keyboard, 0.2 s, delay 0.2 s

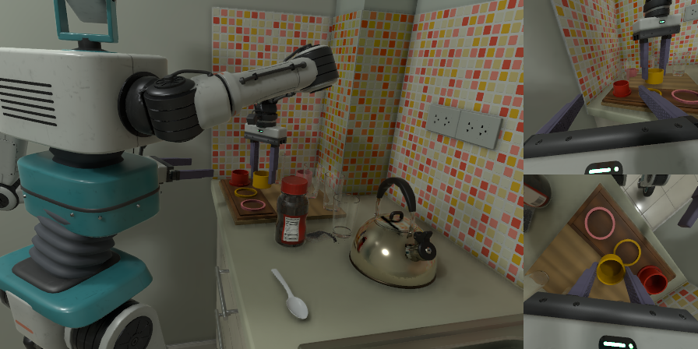R 21 352 1032, 0 100 0, -79 0 61, 59. L -189 338 1063, 76 12 63, 64 1 -77, 128. Base. Camera 437, 2 32 95, 100 -5 0

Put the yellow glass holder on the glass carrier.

R> a12 f5 x6
